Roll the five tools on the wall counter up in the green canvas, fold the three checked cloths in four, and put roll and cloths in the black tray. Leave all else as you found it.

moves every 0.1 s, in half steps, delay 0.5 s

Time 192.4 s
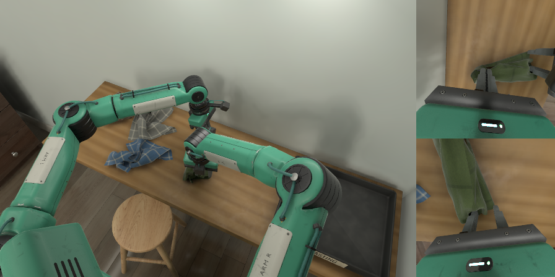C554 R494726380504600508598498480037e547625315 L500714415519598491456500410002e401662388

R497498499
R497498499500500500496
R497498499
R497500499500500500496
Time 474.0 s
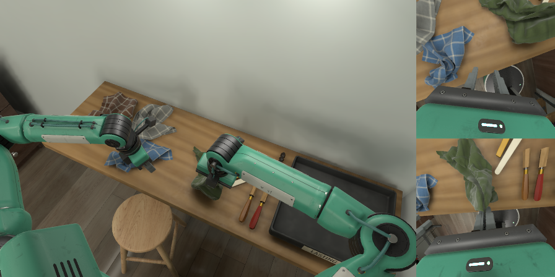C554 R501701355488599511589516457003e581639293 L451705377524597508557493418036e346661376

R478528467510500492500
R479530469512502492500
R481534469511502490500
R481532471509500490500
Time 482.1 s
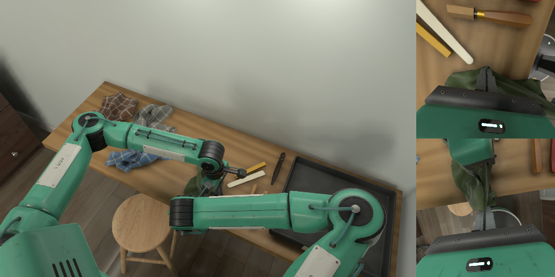C554 R487719337506595531590509456003e570636304 L509732365513599494453501412002e410672386

hold
R500494500500500500490 L499492503497500503490
R498490501 L498480507
R497484503 L499462515495500504500
R497482503 L497450522495498504500
R497478503 L499448526493498505500
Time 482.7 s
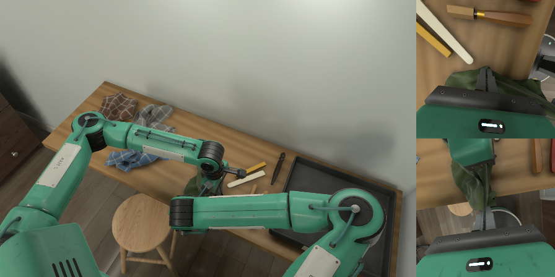C554 R487719337506595531590509456003e570636304 L509732365513599494453501412002e410672386

R496478506 L499452528494500506500
R496478506 L499456532494500506500
R494478506 L497458535496500506500
R494476506 L497458539495500504500
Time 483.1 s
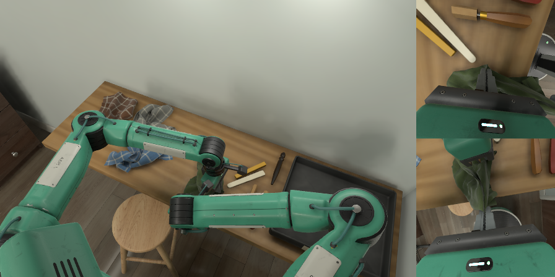C554 R487718337506595531590509456003e570635304 L509728367511599492453498412002e411670386

R492476507 L497460541496500506500e508478499
R489476506e498494501 L497466546498498505500e512476498
R487476505500498500500e490486501 L498466549499498504500
R485478501 L496472550499498503500
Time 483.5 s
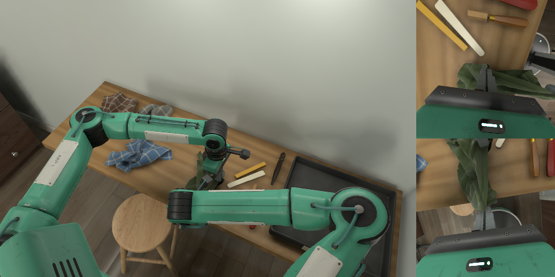C554 R487713339506595531589509456003e570633303 L509718374507599487454492412002e412666387

R486480496 L498476549501498502500
R486482490 L499484547
R486486484 L504488541506498498500
R485492480 L503494533
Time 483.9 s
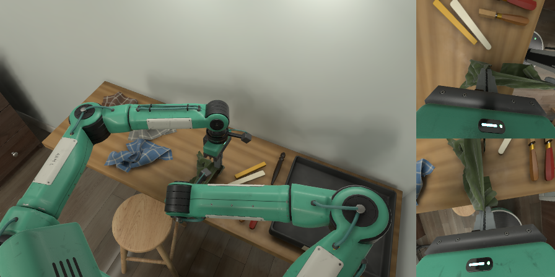C554 R486709342506595532589509456003e569631303 L508710382503598482455486412002e413661386

R486496477
hold
hold
hold
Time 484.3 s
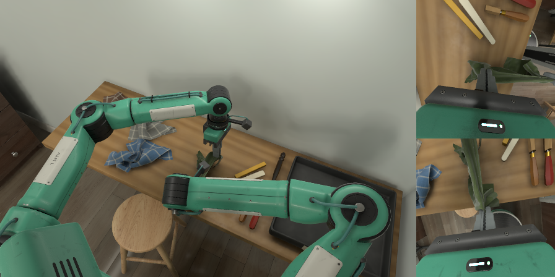C554 R485705345507594533589509456003e568628303 L507705388499597477455479413003e415659386

hold
R493490481 L507492521
R500480489494498500500 L509482520
R510468499492498501500 L512470517
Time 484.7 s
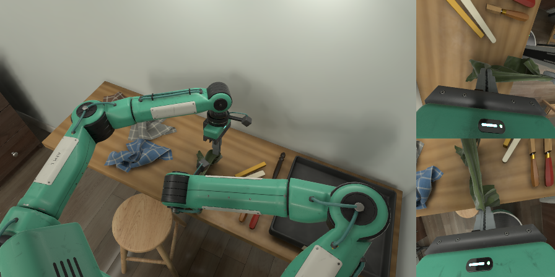C554 R485704346507594533589509456003e567628303 L507705389498597476455478414003e416659386

R515460505491498499500 L515464512
R519454506491498499500 L516458509510498499500
R520450508493500498500 L515454505
R522448507495500498500 L516450503510500499500e520464491
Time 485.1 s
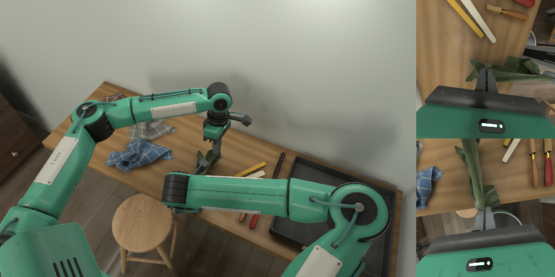C554 R485704346507594533590509456003e568628303 L507704389499597476455478414003e416659386

R520448508497500497500 L517450500511500500500
R521446505497500497500 L518446502511498502500
R521446505497500497500 L521446505512498504500
R520450503497500497500 L521450505511500502500
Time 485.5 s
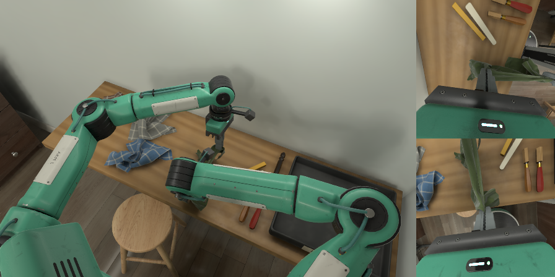C554 R489697349507596528590506457003e570625300 L509697391500598479456481412002e418655385

R515454501497500497500 L518456504510500503500
R510464499e498482488 L513464506
R505474496499500498500e499486492 L510474503504500501500
R502484495499500498500 L503486503
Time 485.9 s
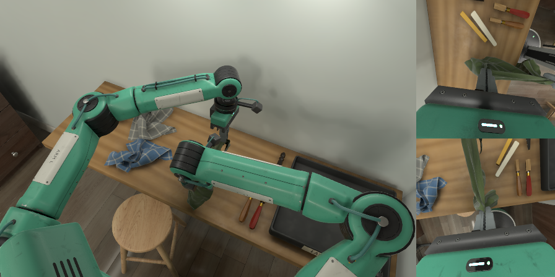C554 R493686352509596526590503457003e571621296 L513687391499599485456486411002e423648383

hold
hold
R497500497
hold
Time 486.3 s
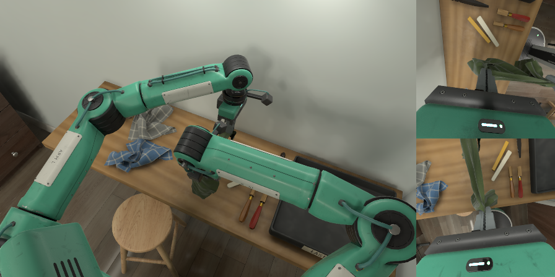C554 R497677352510597524590501457003e572618293 L517678393496599491457490410002e429642379

hold
hold
hold
hold
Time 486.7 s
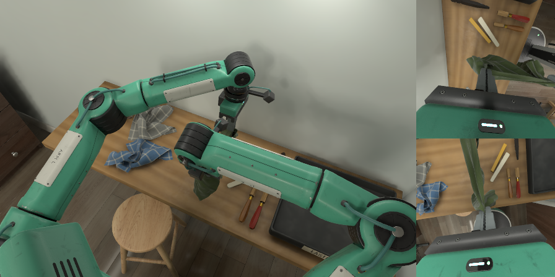C554 R498675352511597523590500457003e572616292 L517676393496600491457491410002e430640379

hold
hold
hold
hold
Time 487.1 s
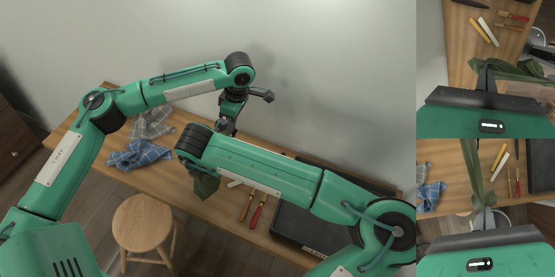C554 R498675352511597523590500457003e572616292 L517676393496600491457491410002e430640379

hold
R497512497 L498512501
R495526498 L498526501
R491542499 L494542502
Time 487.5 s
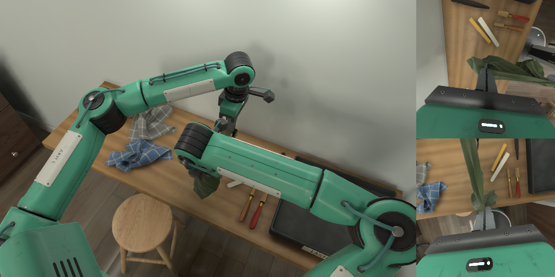C554 R498675352511597523590500457003e572616292 L517676393496600491457491410002e430640379

R489550500 L491552505
R485556501 L487556507e484526510
R482554504499500498500 L486554507501500497500
R480550503499500496500 L481552507500500494500
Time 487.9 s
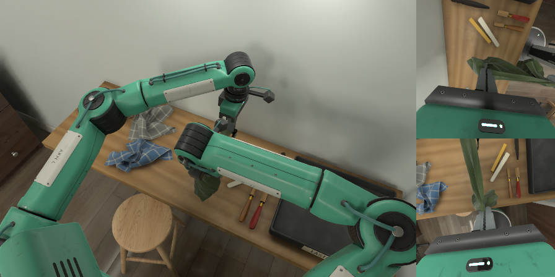C554 R498677352511597523590500457003e572618293 L517677393496600492457491410002e429642379

R475548507498500494500e474514535 L476550510497500491500
R469546509498500494500e465512538 L471546514497500491500
R464546513498500494500 L465546516497500491500
R462544511496498495500 L464544517496500489500
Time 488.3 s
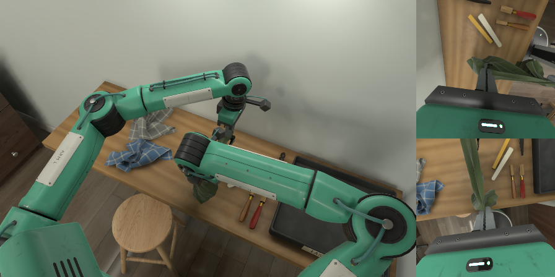C554 R496686353511597523590500456003e571621296 L516686394496600491457491410002e427646381

R462540513495498493500 L464540517496500489500
R462538513497500492500 L464540517496500489500
R460540514498500494500 L464538517497500491500
R460538512498500494500 L462538518497500491500e451526506
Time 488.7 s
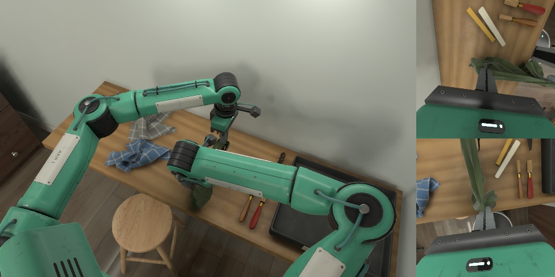C554 R491697356515596522590496456003e564625305 L511698396502599489456491411002e417654385

R460536514498500494500 L462536518497500491500
R458534515498500494500 L460536518497498491500
R457534515496500495500 L458534519497498491500
R457532515496500495500 L459532521497500491500
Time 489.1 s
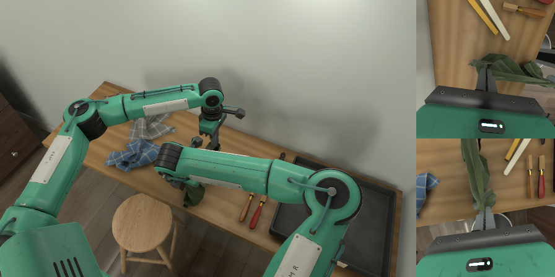C554 R485705359519596520590491457003e557628311 L504705399508599486455491411002e409659387

R457530515498500494500 L459530521497500491500
R457526515 L458528519497500491500
R457524515 L458524519499500490500
R460520512 L462520518499500490500
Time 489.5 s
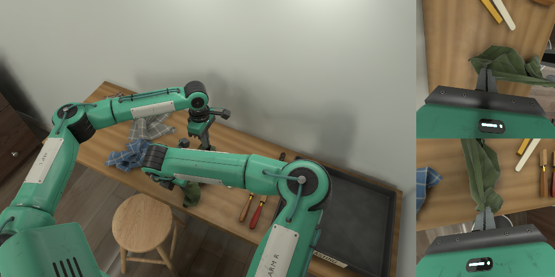C554 R476713363523596518589486457003e544633320 L495714403515597482455491411002e396666388

R463516511 L465516516497500492500e466514495
R471510508 L474512511498500494500e475506496
R479508505 L482508509499500496500
L491504503
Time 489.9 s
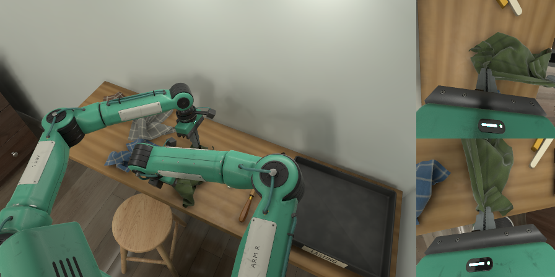C554 R467719367526595516589483457003e533638326 L486720408522595479454491412002e386671388

L496500501501498497500
hold
hold
hold
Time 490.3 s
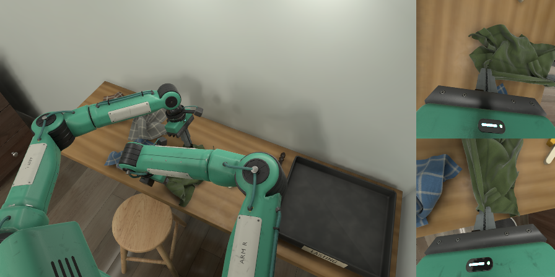C554 R460722371526595516589483457003e527640328 L480723411526594477454491412002e380673387

L502498499502500499510
L502498499502500499508
L503498497
hold
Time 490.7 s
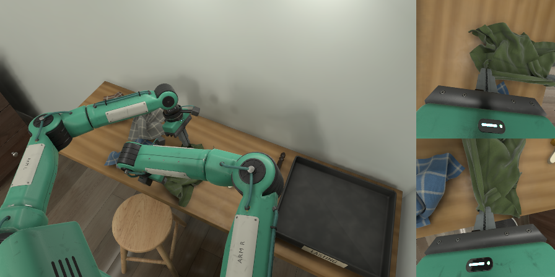C554 R460723371526595516589483457003e527640328 L479724412527593477454491412002e379673387

L501498496500500500519
L502494495
L505488496500500500521
L513480495505500502500
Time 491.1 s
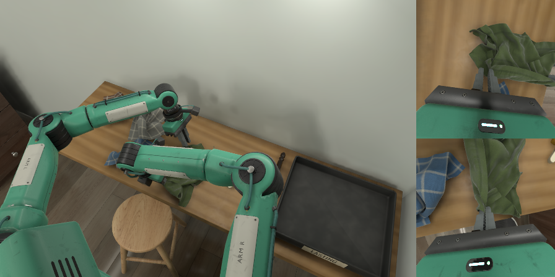C554 R459723371526595516589483457003e527640328 L479724412527594478454492411010e379673387

L524474496509498507500
L540462494512498509500
L553452494513498508503
L557446495513498506500
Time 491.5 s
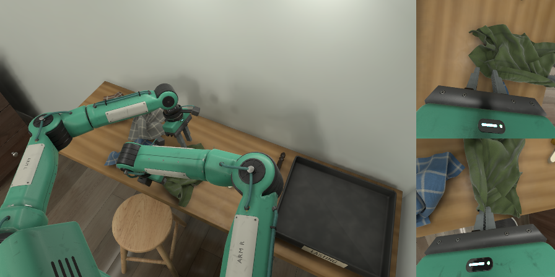C554 R459723371526595516589483457003e527640328 L479723412527593477454492412031e379673387

L557448495511498507500
L547456496
L537468496505500502500
Re500502500 L518482498e525484500
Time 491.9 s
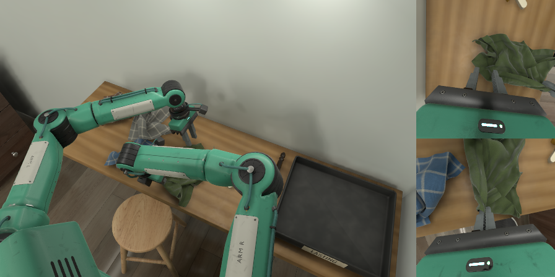C554 R459723371526595516589483457003e527640328 L486717411523596483455496411034e384670388

L508492497
hold
hold
L499500496499492503500
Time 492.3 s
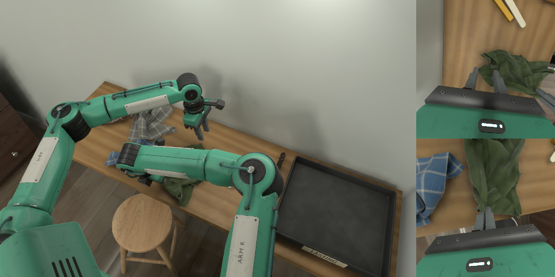C554 R459723371526595516589483457003e527640328 L496707411520597490456499410034e396663388

L497500497499484503500
L494500496498476505500
L492500496498470505500
L492502494498466505500
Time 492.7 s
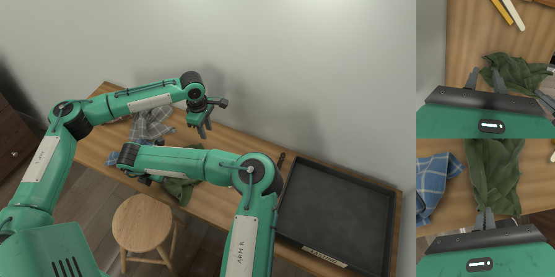C554 R459723371526595516589483457003e526640328 L498706411520598491456500410034e399661388

L492502494498464505497
L492504494496464506500
L492504496496466506500
L492504496496466506500e504494501
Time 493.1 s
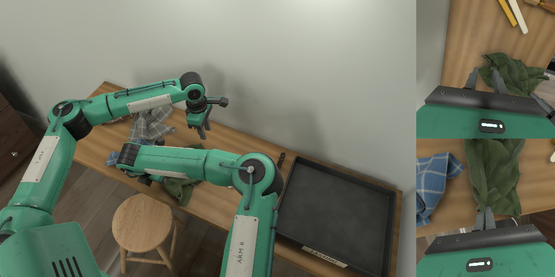C554 R459723371526595516589483457003e526640328 L497706411518598492468498405034e398661388

L492504494498466507500
L494504494498466505500
L494504494498466505500
L492504494496466506500
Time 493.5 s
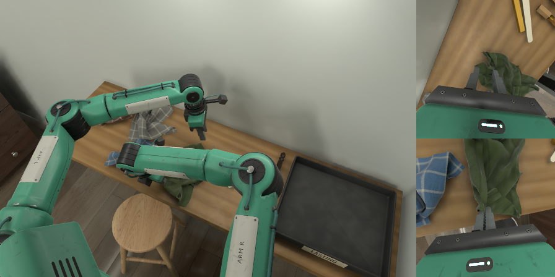C554 R459723371526595516589483457003e526640328 L495707410516599494494495400031e397661388

L492504494496466506497
L492506494498466505500
L492506494498466507500
Re500506500 L492506494498466505500e504496499
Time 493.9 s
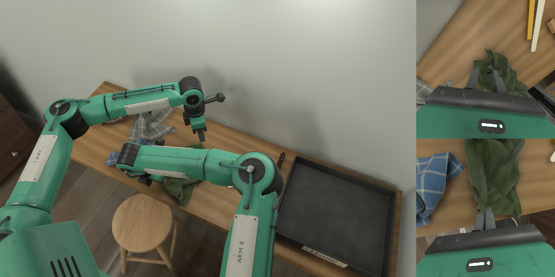C554 R459723371526595516589483457003e526640328 L494709410513599496519493402031e396660388

L494506494498466505500
L492504496498466505500
L492506494499466503500
L492508494501464502500
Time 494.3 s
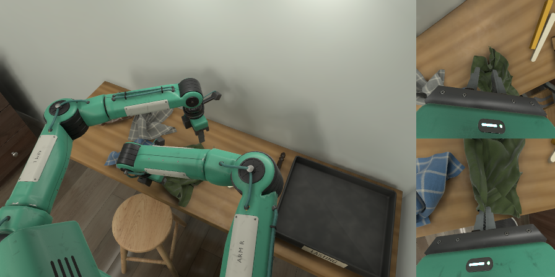C554 R459723371526595516589483457003e526640328 L492710409510599496543492410028e396660388

L494508494499464504500
L494508496499466504500
L494508496499466503500
L494508496501466502500e500496500
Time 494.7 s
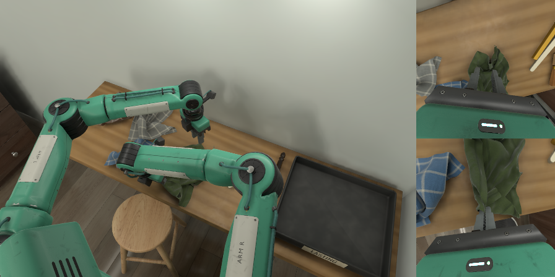C554 R459723371526595516589483457003e526640328 L490712409507600497565493424028e396659388

L494510494501464504500
L494510494499466504500
L494512494499466503500
L492512494499464503500
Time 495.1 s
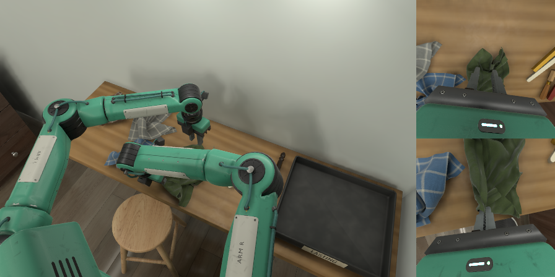C554 R459723371526595516589483457003e526640328 L488714408505600498582495443028e395660388

L492510494499464504500
L494508494501470504500
L496508495501474502500
L496508495501480502500
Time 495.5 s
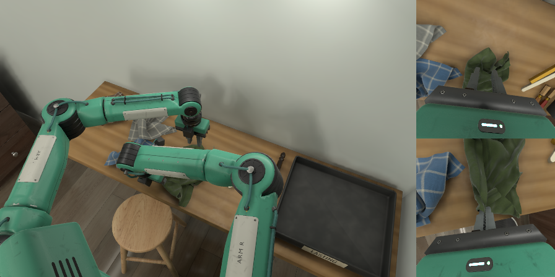C554 R459723371526595516589483457003e526640328 L487717408503600499594497466028e394660388

L497504497501486502500
L499502496500492500500
hold
hold
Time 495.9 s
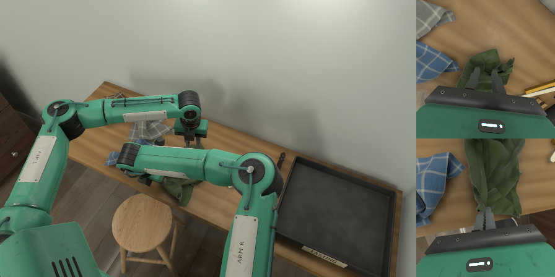C554 R459723371526595516589483457003e526640328 L485719407501600500599499489028e393661388

hold
L503510497
L505522496
L507534495
